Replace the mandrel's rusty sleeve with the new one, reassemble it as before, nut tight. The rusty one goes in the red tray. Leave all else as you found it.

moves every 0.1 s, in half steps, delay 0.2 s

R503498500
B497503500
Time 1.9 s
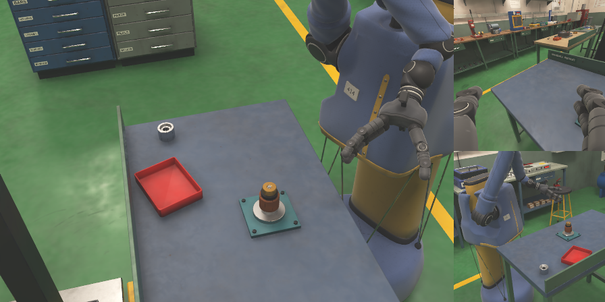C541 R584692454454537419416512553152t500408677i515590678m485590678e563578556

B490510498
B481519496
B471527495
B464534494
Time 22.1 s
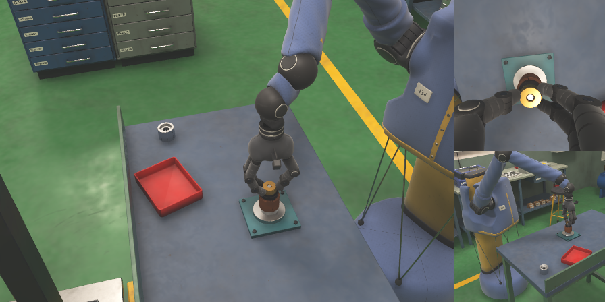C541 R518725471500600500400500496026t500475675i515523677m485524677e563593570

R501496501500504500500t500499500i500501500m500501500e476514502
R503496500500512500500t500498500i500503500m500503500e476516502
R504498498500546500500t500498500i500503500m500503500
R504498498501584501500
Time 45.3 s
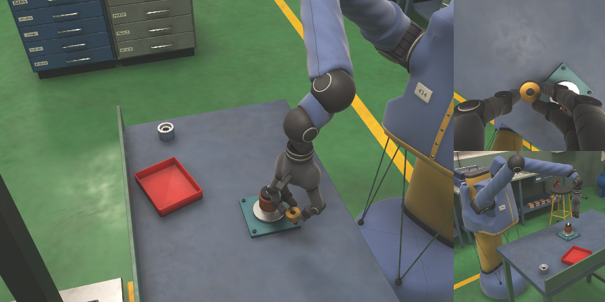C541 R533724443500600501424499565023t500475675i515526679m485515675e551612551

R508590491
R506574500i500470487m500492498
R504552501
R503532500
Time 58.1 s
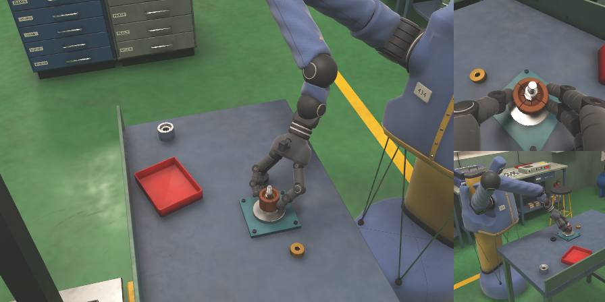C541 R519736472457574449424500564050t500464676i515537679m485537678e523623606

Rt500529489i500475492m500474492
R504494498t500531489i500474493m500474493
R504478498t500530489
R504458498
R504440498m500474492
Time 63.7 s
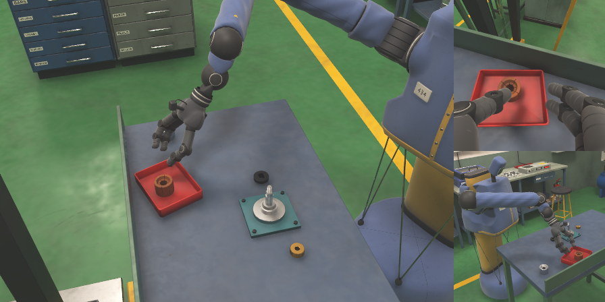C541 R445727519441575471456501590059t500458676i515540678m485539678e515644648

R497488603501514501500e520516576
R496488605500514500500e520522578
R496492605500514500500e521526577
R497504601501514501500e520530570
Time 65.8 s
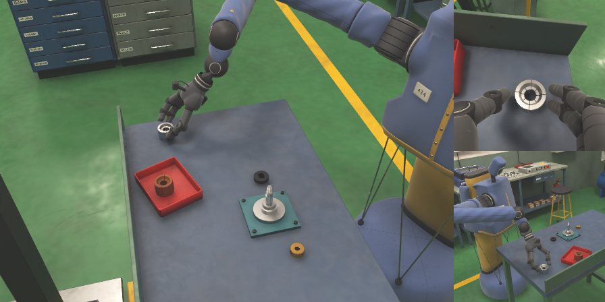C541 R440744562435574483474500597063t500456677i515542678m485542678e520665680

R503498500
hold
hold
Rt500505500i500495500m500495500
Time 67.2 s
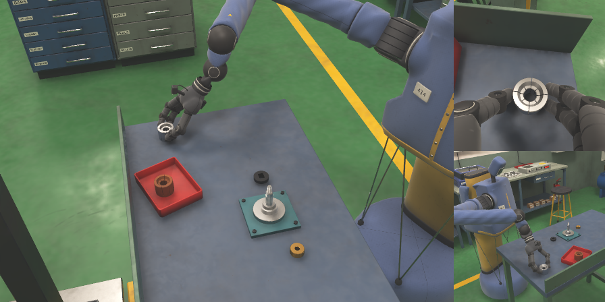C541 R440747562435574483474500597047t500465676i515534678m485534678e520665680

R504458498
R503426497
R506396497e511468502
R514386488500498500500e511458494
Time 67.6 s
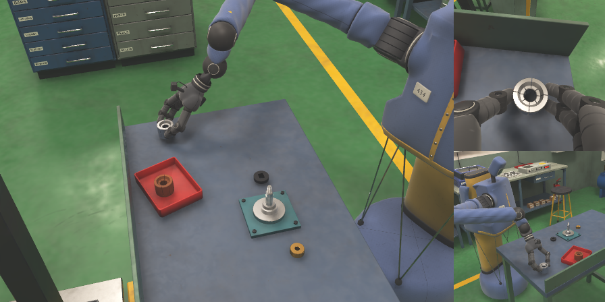C541 R440739562435574483474500597046t500465676i515534678m485534678e521663680

R527390473500496500500e508456486
R542412454501492499500e502460474
R557440435503488497500e497462465
R568466424501486499500e494468459
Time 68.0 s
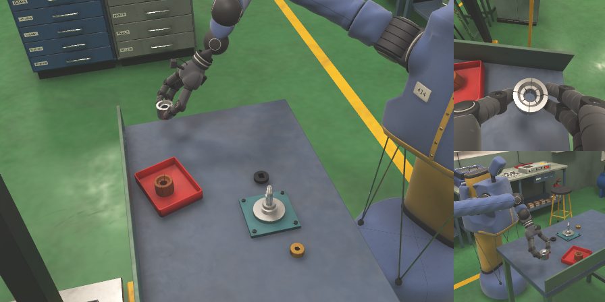C541 R445717556436575480471500596046t500465676i515534678m485534678e523653677

R575482419501484499500e491474459
R576490418501484499500e488478457
R576492418500484497500e490480455
R576492418500482497500e491480454
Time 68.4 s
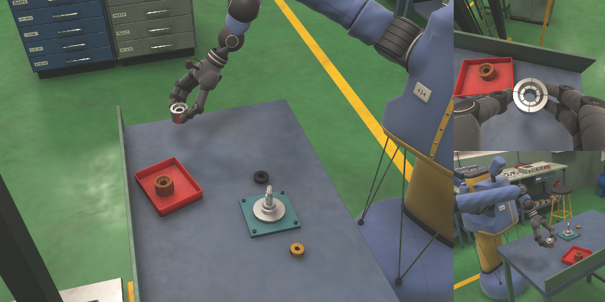C541 R460713539440576474460499592046t500465676i515534678m485534678e521645667

R575492419500482497500e492480452
R575492419499484499500e492480447
R575494419500484500500e491484448
R575494419500482500500e491486445
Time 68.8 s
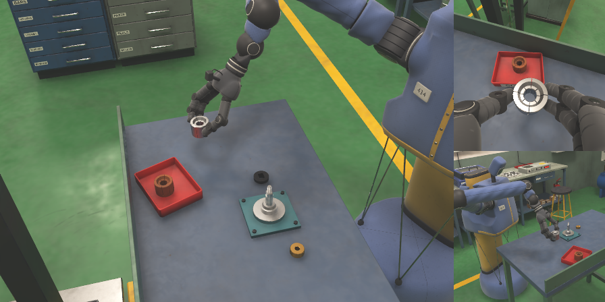C541 R476713521445577468449500586046t500465676i515534678m485534678e520639655

R576494418499482499500e494484445
R576492418499482499500e495484444
R575492419499484499500e495486441
R575492419497484500500e496486439
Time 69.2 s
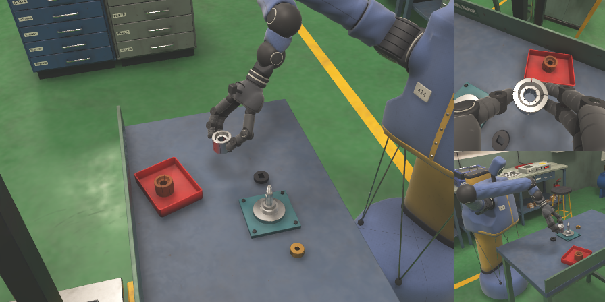C541 R492713502449577461438500579046t500465676i515534678m485534678e519634641

R575492419499482501500e498488438
R575494419499482501500e499490436
R575494419497484503500e500492435
R565500429496486502500e499498442
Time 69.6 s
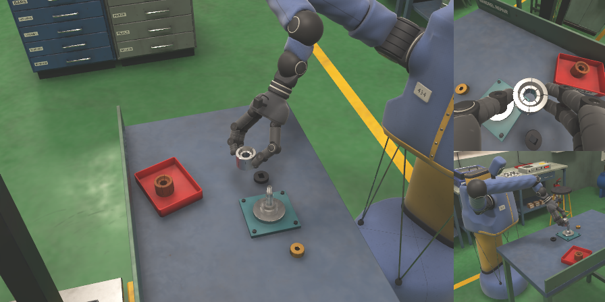C541 R508712484454576454429500570046t500465676i515534678m485534678e519629625

R549514450497488500500e495506458
R529516472
R514506491
R506496500
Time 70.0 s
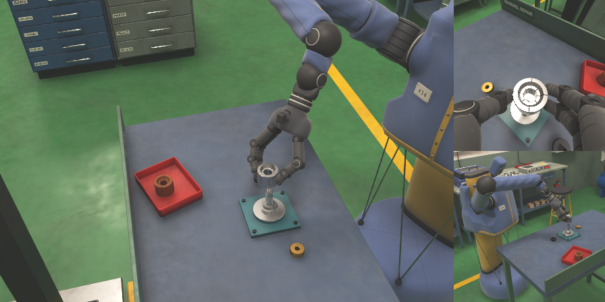C541 R519716472457575450424500565046t500465676i515534678m485534678e519628614

hold
hold
R503498500
R500502500
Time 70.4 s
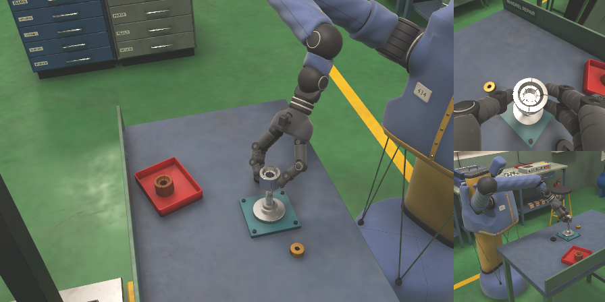C541 R519716472458575449424500564046t500465676i515534678m485534678e519629613

R501516501
R503528500
R503532500
R504530501
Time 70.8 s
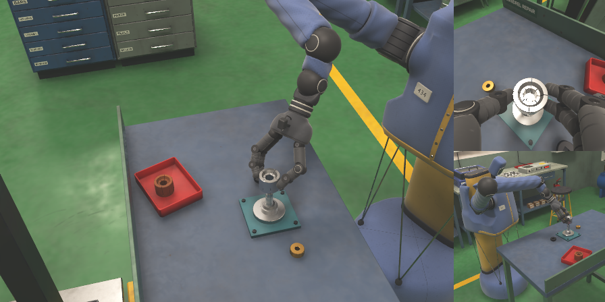C541 R519720472458575449424500564046t500465676i515534678m485534678e518631613

R504530501
R503530500
R504536501e488522495
R503540500e487524493
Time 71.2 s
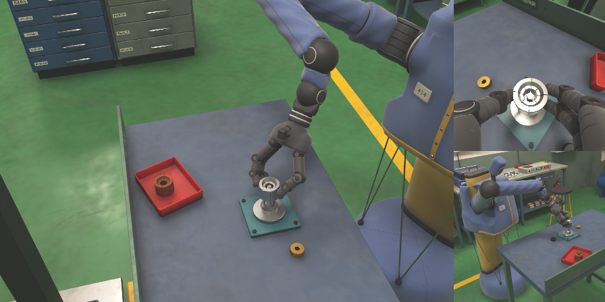C541 R519728472458575449424500565046t500465676i515534678m485534678e515635611

R504532498e487524496
R503520500e490520499
R503510500e494512503
hold
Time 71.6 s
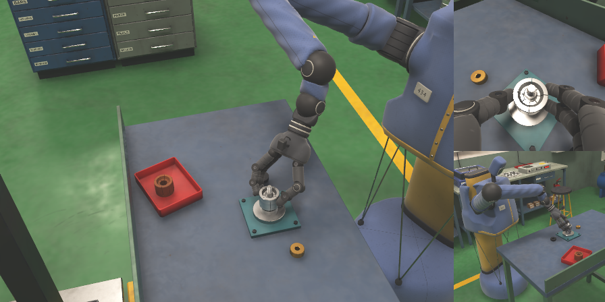C541 R519736472458575449424500565046t500465676i515534678m485534678e513639609

hold
hold
R503498500t500516496i500487497m500487497
Rt500501500i500499500m500499500
Rt500499500i500501500m500501500
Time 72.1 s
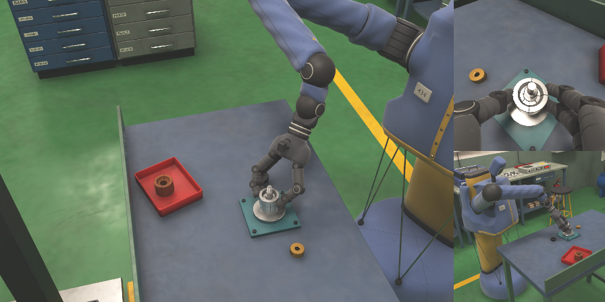C541 R519736472457575449424500564046t500465676i515534678m485534678e513639609

Rt500498500i500503500m500503500
Rt500497500i500503500m500503500
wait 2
Ri500501500
Rt500499500i500501500
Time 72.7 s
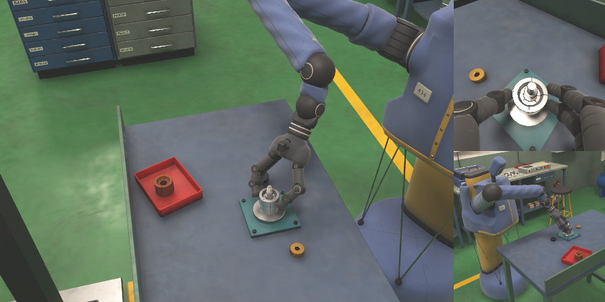C541 R519736472458575449424500565055t500460676i515538678m485538678e513639609

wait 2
R503496500m500501500
R507484504
R513466512
R519450520
R522438529503500500500
R518440536510500493500e519466539
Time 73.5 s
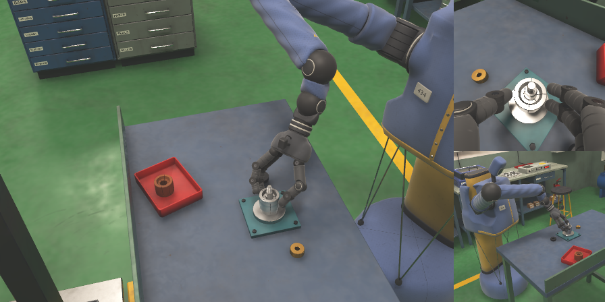C541 R520732474458575449424500564056t500460676i515538678m485539678e515636612

R505456545519500485500e516474539
R493476548526500478500e508486532
R486494547529500475500e504496517
R483502545530500476500e502498504
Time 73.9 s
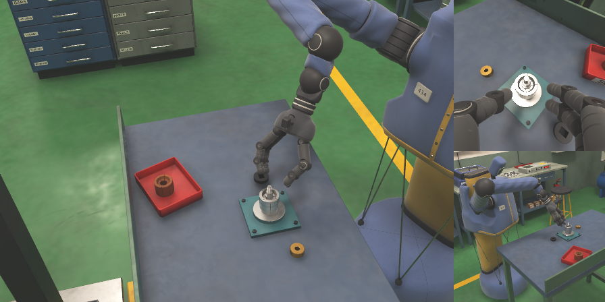C541 R522721483463582456423500564056t500460676i515539678m485539678e519629620

R482504543530500476500e507490495
R483506542530500476500e517472488
R485510543529500478500e516472480
R486522542529502478500e513478471
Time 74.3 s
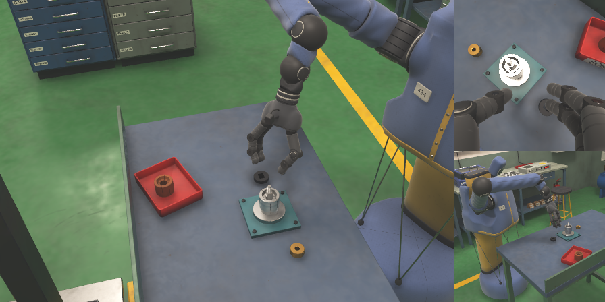C541 R519723494480595475423501564056t500460676i515539678m485539678e521626620

R483538542529502478500e513482463
R486552533522500482500e501498463
R492556520512500490500
R499544510507500495500
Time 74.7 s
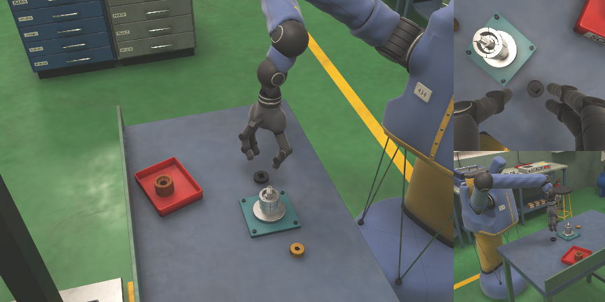C541 R515730503497600495424500564056t500460676i515539678m485539678e523622614

R503520503
R504500498
hold
hold
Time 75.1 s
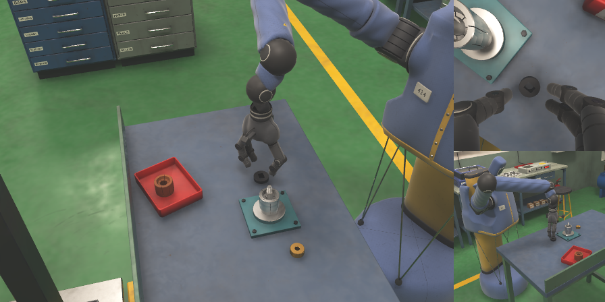C541 R514738505500600500424501564056t500460676i515539678m485539678e521625612

R503514500t500502500i500498500m500499500
R503530500t500506499i500495499m500495499
R503536500t500502500i500498500m500498500
R504532498
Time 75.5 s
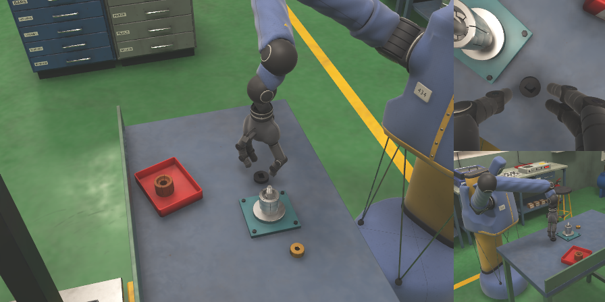C541 R515740505500600500424500565055t500461676i515538678m485539678e520627611

R504526498i500502500
R503520500t500498500i500501500
R503510500t500499500
hold
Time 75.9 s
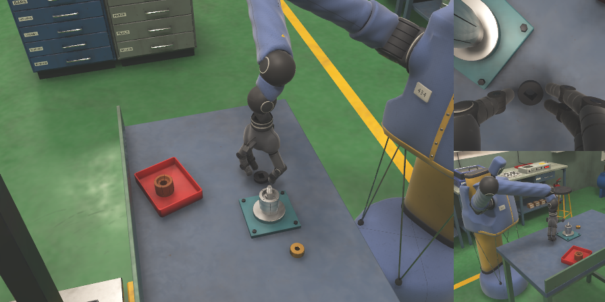C541 R515747505500600500424500564051t500463676i515537678m485537678e518630610

hold
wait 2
Rt500504500i500495500m500495500
hold
Rt500504500i500495500m500495500
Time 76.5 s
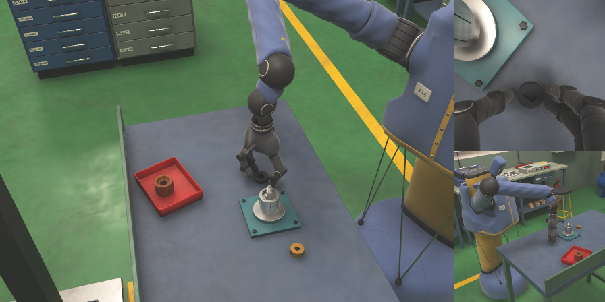C541 R515748505500600500424500564051t500462676i515536678m485536678e518631610

Rt500504500i500495500m500495500
Rt500504500i500495500m500495500
Rt500504500i500500501m500495500
Rt500499500i500501500m500499500
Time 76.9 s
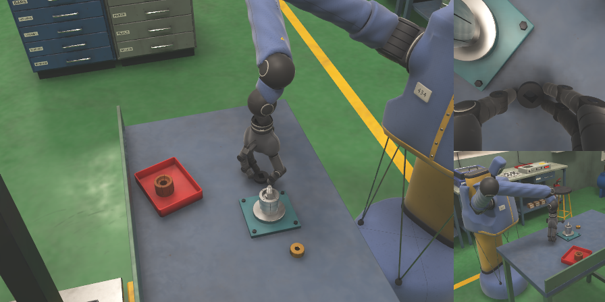C541 R515748505500600500424500565039t500468676i515530678m485529678e518631610

Rt500510497i500491497m500492498
Rt500521493i500482495m500484495
Rt500522493i500483495m500484495
R503482500t500522493m500484495
R503460500i500484495e513480504
R503430497i500483495m500483494e521466506
R504404496t500523492i500482495m500481494e529456507
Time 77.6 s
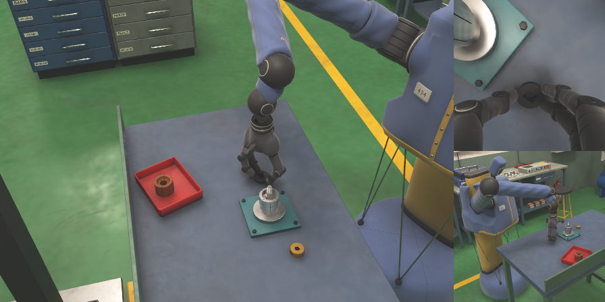C541 R515746505500600500424500564035t500470676i515528678m485528678e519628611

R504392484t500526490i500479494m500479493
R506396467t500529488i500477492m500477492e546438471
R508414442e554434441
R511440415501502501500t500529488e543456415
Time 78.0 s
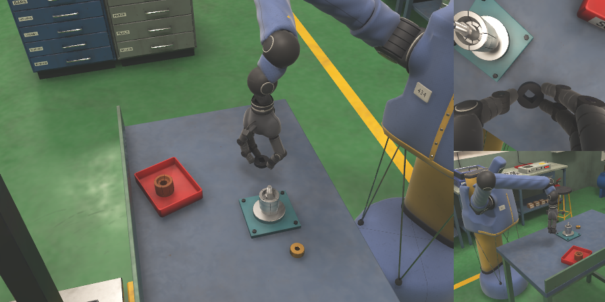C541 R515726503500600499424501564035t500470676i515528678m485528678e528616610

R511466396e526486398
R511484391500502500500e520502393
R510500406
R510516433
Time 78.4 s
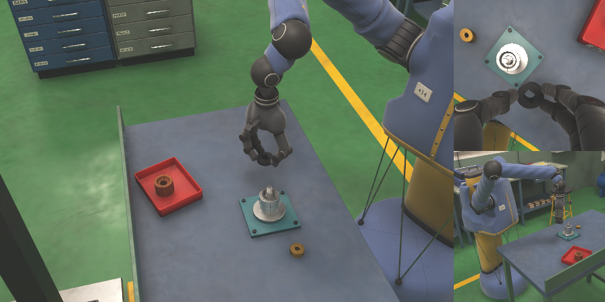C541 R517715484500600500424500565035t500470676i515528678m485528678e536610588

R508516461
R505508486
hold
hold
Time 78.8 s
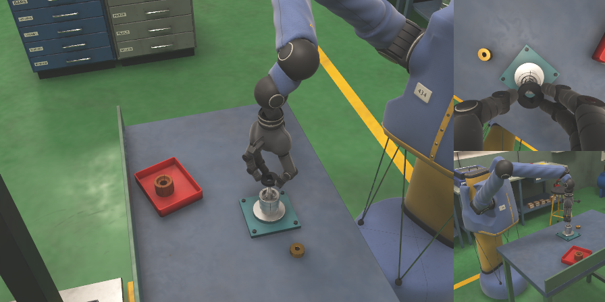C541 R518718471501600500425500566035t500470676i515528678m485528678e536613579

hold
R503498497
R501502499500498500500
R501510499
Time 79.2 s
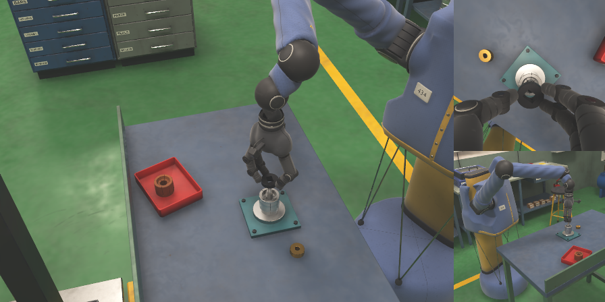C541 R518718471500600500424500566035t500470676i515528678m485528678e536613579

R503516500
R503520500
R503520500
R503518500
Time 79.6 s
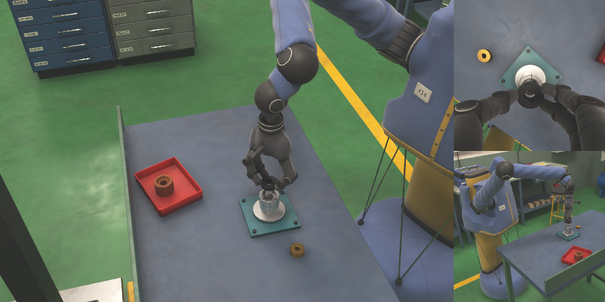C541 R518721471500600500424500565035t500470676i515528678m485528678e535615579

R503514500
R503514500
R503514500
R504516498
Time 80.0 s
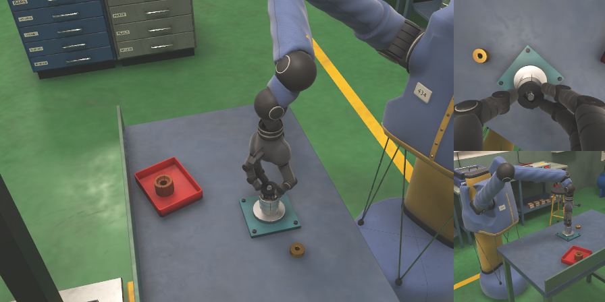C541 R518726471500600500424500565035t500471676i515528678m485528678e533617578

R503514497
R503508497
hold
hold
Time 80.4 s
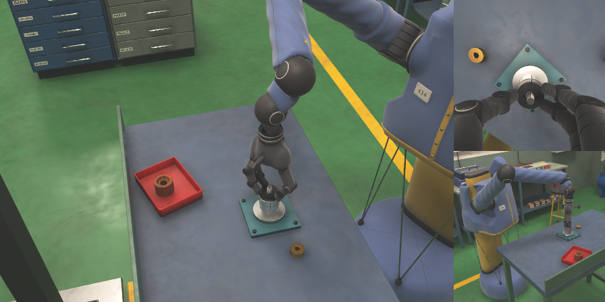C541 R518729471500600500424500565035t500471676i515528678m485528677e532618578

Rt500515496i500488497m500488497
Rt500499500i500499500m500499500
Rt500498500i500501500m500501500
Rt500498500i500502500m500503500
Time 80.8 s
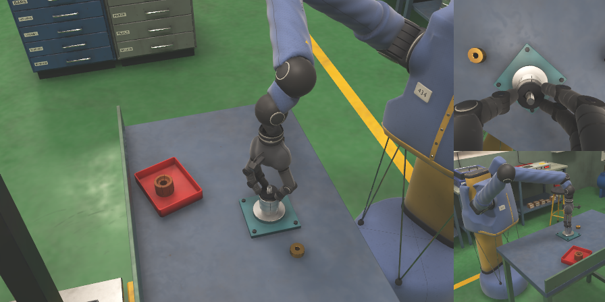C541 R518729471500600500424500565035t500470676i515529678m485528677e532618578

Rt500497500i500503500m500503500
hold
Rt500499500i500502500
hold
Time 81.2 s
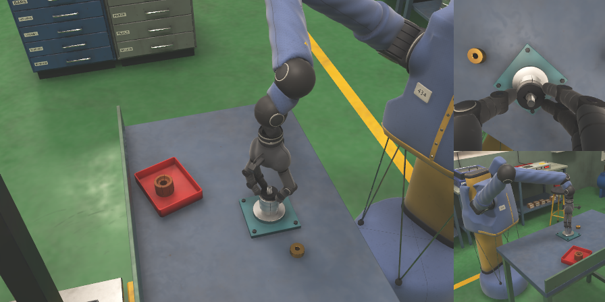C541 R518729470500600500424500565044t500466676i515532678m485533678e532619578

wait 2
R503484500
R503462500
R508448491500494500500t500499500i500501500m500501500
R516446474500484500500m500502500
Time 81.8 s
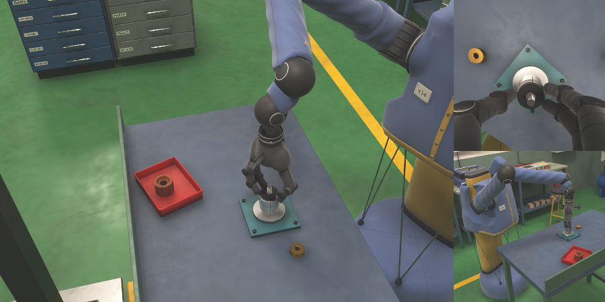C541 R518727470500600500424500565044t500466676i515533678m485533678e533617579

R526464448501470501500t500498501i500501500
R539496422501456501500e542490419
R547520408500446500500
R546526406500444500500
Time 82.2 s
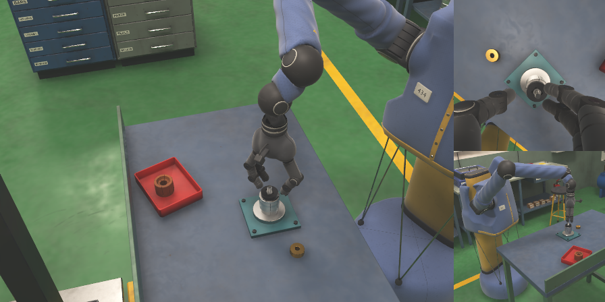C541 R522719462500600500414500551046t500465676i515534678m485534678e541612568

R542536416499450501500
R537554431497458500500
R526564454497472500500
R513566477499486501500
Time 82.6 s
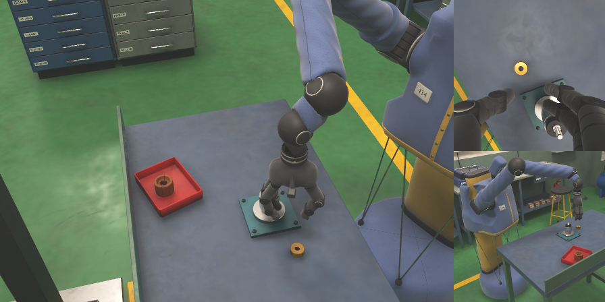C541 R531726443500600501401500514047t500464677i515534678m485534678e549616550

R507548493499494501500
R504520498
hold
R503496500
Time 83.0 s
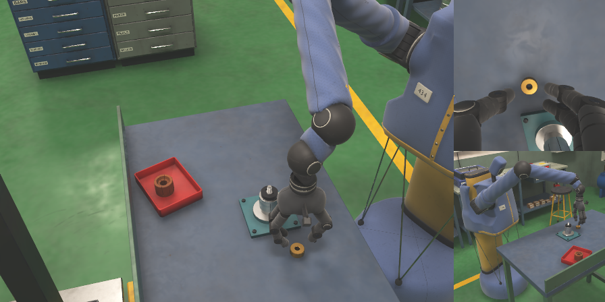C541 R533738438500600500400500503047t500464677i515534678m485534678e547621546

hold
R501506499t500503500i500498500m500499500
R503522500t500506498i500496499m500496499
R503532500t500502500i500498500m500499500
